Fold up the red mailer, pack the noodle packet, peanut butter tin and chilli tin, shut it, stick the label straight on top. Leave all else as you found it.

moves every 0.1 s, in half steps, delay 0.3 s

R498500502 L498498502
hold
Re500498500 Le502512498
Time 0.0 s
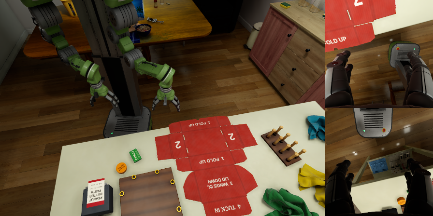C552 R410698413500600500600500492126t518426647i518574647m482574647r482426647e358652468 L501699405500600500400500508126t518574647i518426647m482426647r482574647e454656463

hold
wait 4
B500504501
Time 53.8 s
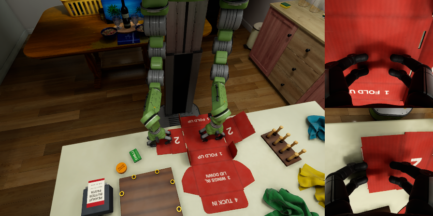C552 R493732365517599502598483514044t518470631i518530631m482530630r482466632e488675440 L566733372499600499599501514044t518530630i518471630m482470630r482530630e581674448

R516472497501500494500r500509498
R518468499504500487500r500510497
R524466500504498485500r500512497
R528466499504498485500r500514496 Li500496503
R531468501502498488500r500515496
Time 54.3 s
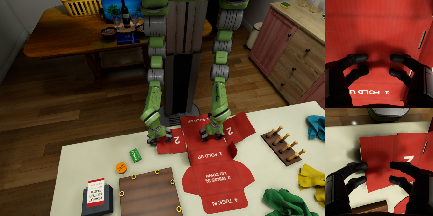C552 R494726365519598502597481513044t518470631i518530631m482530630r482463632e488673440 L566733372499600499599501514044t518530630i518471630m482470630r482530630e581674448

R522476500503498491500r500516496
R493496495503498493500r500516496
R458518489r500504500
R447546486502500500500r500495502 Lt500500503
R460566488r500492503
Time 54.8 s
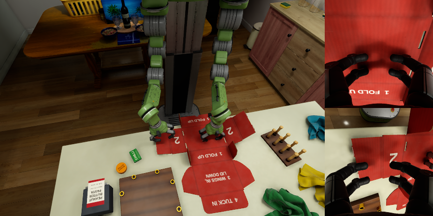C552 R499718366528596503595472513043t518471631i518530631m482530630r482475628e487671439 L567733372499600498599501514044t518530630i518470630m482470630r482530630e581674448

R481566493 Lt500501503r500509507
R497550496
R504526497 Lr500509507
R503510495
Lr500510507
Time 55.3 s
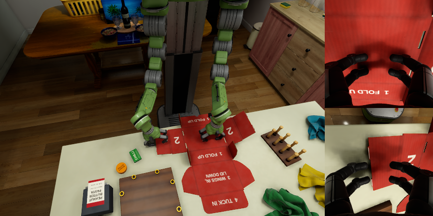C552 R489730365529596504595471513044t518470631i518530631m482530630r482471631e484673437 L567733372499600499599501514044t518529630i518470630m482470630r482530630e581674448

Lt500501503
R504504497500500502500
R510508496498500512500
R516510497497500521500 Lt500501503
R520510499499500518500
R522506500500500510500 Li500496503
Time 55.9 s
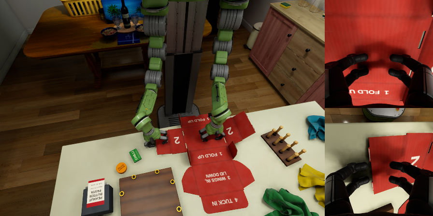C552 R490732365528596504595471513044t518470631i518530631m482530630r482471631e484674438 L567733372499600499599501514044t518530630i518470630m482470630r482530630e581674448

R516502499 Lr500510507
R512500498
R510494496t500503499 Lt500501503
R510488498t500504499r500504499
R512482498r500505499 Li500495503
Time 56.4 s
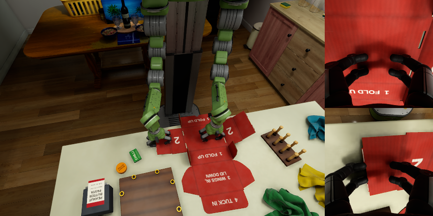C552 R492733365517599502598483514047t518467631i518530631m482530630r482467631e487675440 L566733372499600499599501514044t518530630i518470630m482470630r482530630e581674448

R516478497t501505499
R518474499503500493500t501506498r500506498
R520472499504500487500
R524470500504500485500t500507498r500507498 Li500494503
R529470501504500485500r500506499
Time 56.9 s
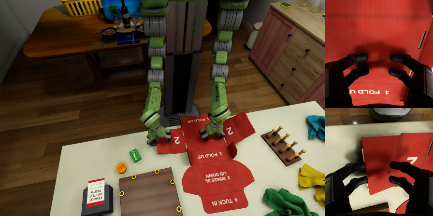C552 R493728365517599502598483514047t518467631i518530631m482530630r482467631e488674440 L566733372499600499599501514044t518530630i518471630m482470630r482531630e581674448

R535470502504500487500
R537474502t500504500
R526484498501500496500t500502501r500502501
Rt500500501 L503538508i500494503
Rr500500501
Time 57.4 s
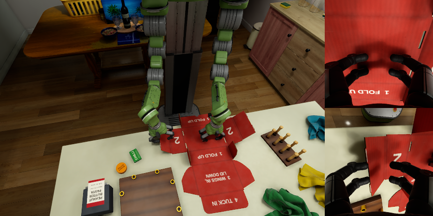C552 R498719366527596503595473513042t519472629i518530631m482530630r482472629e487671439 L566733372499600499599501514044t518530630i518470630m482470630r482530630e581674448

Rt499499501
Rt499499501r500499501
R504502497t499498500r500499500 Lr500511507
R520500499501500496500r500498500
R537498502503500493500t500498500
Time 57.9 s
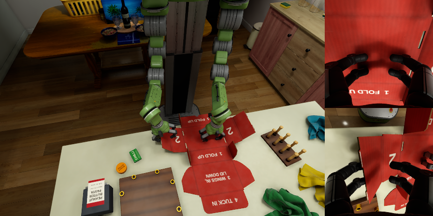C552 R501717366529596504595471513041t519473630i518530631m482530630r482473631e488671439 L567733372499600499599501514044t518529630i518470630m482470630r482530630e581674448

R547496502502500489500
R553494503502500489500
R555486503502500489500
R559478504501500492500r500501499
R564470506t500501499 Lr500512506
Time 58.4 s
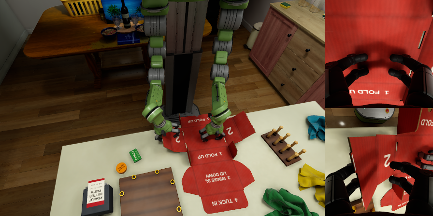C552 R507716367533594505593467513044t518469631i518530631m482530630r482470631e489672439 L567733372499600499599502514044t518529630i518470630m482470630r482530630e581674448

R568468505502500498500
R570470505 Lt500502502
R568478505t501501500 Lt500502502
R561486504 Lt500502503
R549486502500500500500 Lr500512507
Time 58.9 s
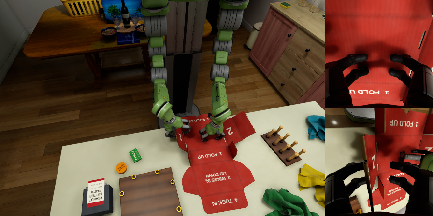C552 R522710369538592505592462512044t518470630i518530631m482530630r482470630e492671440 L567733372499600499599502514044t518530630i518470630m482470630r482530630e581674448

R510468500500500502500t500502500 Li500494504
R471442499499500506500
R449430498498500512500
R448434504499500516500
R470470527500500514500
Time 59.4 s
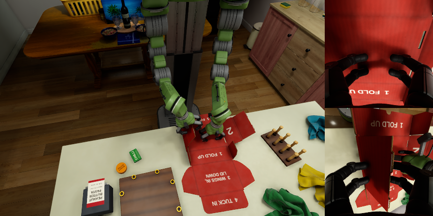C552 R534703371537593505592462513044t519470631i518530631m482530630r482470630e496670439 L567733372498600498599502514044t518530630i518470630m482470630r482530630e581674448

R496512551502500510500
R518546570t499500500e496524572
R529558578e495534582
R532564582e491546581 Le503506506
R528562583e486548577 Li500493503e503502506
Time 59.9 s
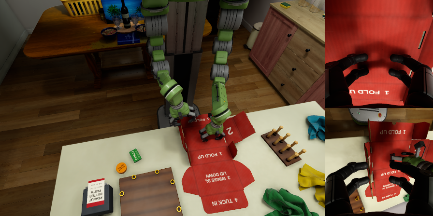C552 R525693377528596503595472513043t519471631i518530631m482530630r482470630e495662444 L567733372498600499599502514044t518530630i518470630m482470630r482530630e581674448

R518548588t500499500r500500501
R507536594504500497500
R497526596506500497500
R492526588508498499500
R494540560510498500500
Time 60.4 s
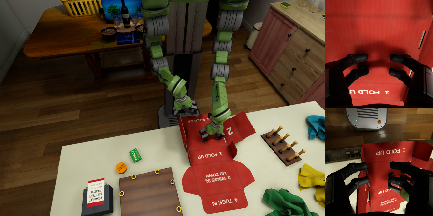C552 R531707399527596503595473513043t518471631i518530631m482530630r482470630e492672465 L567733372498600499599502514044t518530630i518470630m482470630r482530630e581673448

R498558527514500502500
R501564504516500501500 L503540508
R501558494514500502500
R501538494 Lt499503504i500493504
hold
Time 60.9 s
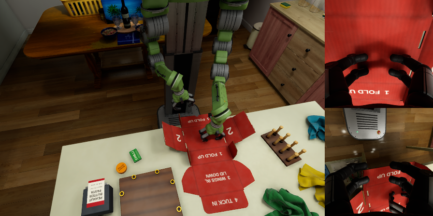C552 R530716419528596509595471511044t518470631i518530631m482530630r482470631e486676481 L567733372498600498599502513044t518530630i518470630m482470630r482530630e581673448

hold
Lr500513508
R503502491502500500500
R505508479
R505510469 Lt500503503r500513507
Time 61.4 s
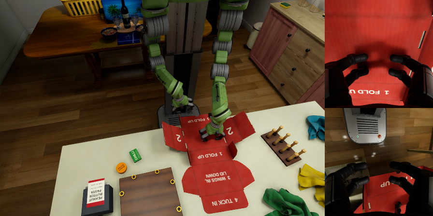C552 R530724419527595515595471510044t518470631i518530631m482530630r482470631e487679480 L567733372498600498599502514044t518530630i518470630m482470630r482530630e581673448

R505498469
R504482475498500500500
R504470475496500499500
R505466469496498499500r500500499 Lt501504503
R506466461496498501500
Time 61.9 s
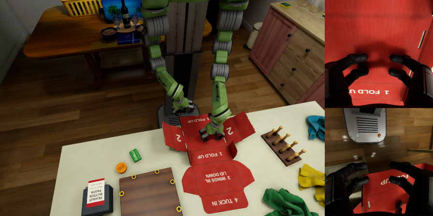C552 R531724415527595516595471509044t518470631i518530631m482530630r482470631e488679476 L567733372498600498599502514044t518529630i518470631m482470630r482530630e581673448

R507466454494498501500 Lr500513507
R508470450494500499500 Lr500513507
R508474448494500499500r500501500
R507480444 Lr500512507
R509486442 Lt500502503i500495503
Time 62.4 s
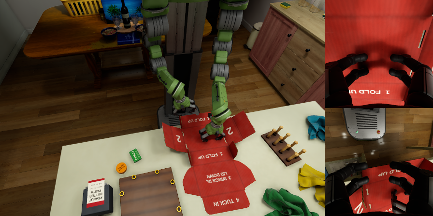C552 R531716408528595512595471510044t518470631i518530631m482530630r482470630e490676470 L566733372498600498599502514046t519531630i518469631m482470630r482531631e581673448

R509494442
R509500442r500499501 Lr500511507
R509508444 L502542510
R511512443t501498500i500502500m500502500r500496501e511494456
R512518447498498498500r500495502e510494464 Li500496503
